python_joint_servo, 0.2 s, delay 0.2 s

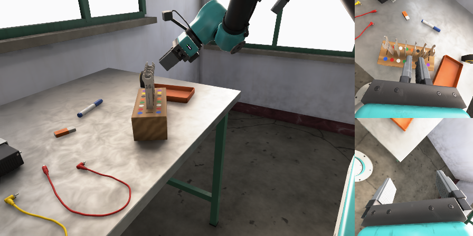R joints 10 6 96 -1 49 97, 554 -456 346, 48 21 -85, 83 -42 36, 94. L joints -33 46 102 -81 65 -53, 683 -11 199, 58 50 -64, 65 -76 0, 13. Camera 210 534 393, 55 -69 -47, -79 -61 -2
right.servo_j([0.175, 0.109, 1.671, -0.009, 0.849, 1.700])
right.gripper.move(0.094)
left.servo_j([-0.581, 0.800, 1.778, -1.418, 1.136, -0.918])
left.gripper.move(0.013)

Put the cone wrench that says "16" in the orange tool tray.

left.servo_j([-0.542, 0.687, 2.002, -1.506, 1.105, -0.797])
